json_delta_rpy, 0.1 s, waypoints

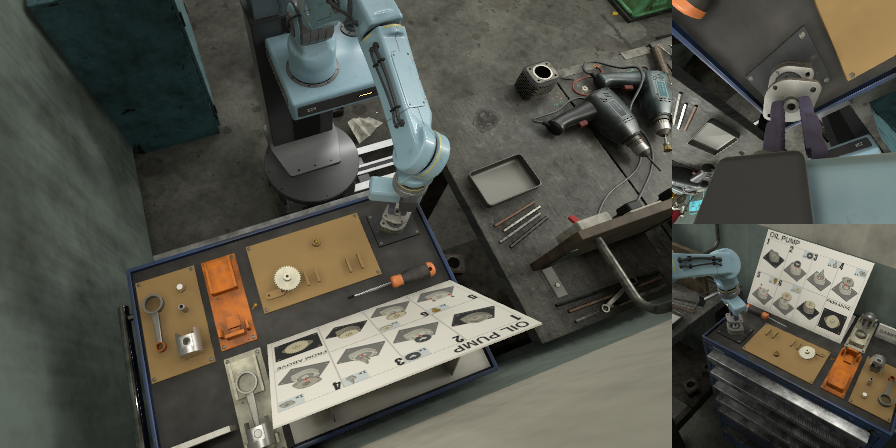R 681 -9 78, 9 -5 -99, -43 -90 0, 15. Base. Camera 988 -299 874, -37 17 -91, 35 94 3

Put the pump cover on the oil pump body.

{"arm": {"position": {"x": 0.5, "y": 0.7, "z": -5.7}, "rotation": {"roll": -0.4, "pitch": -0.3, "yaw": -0.5}, "grip": 0.01}, "base": {"forward": 0.0, "left": -0.3, "turn_left": 0.0}}
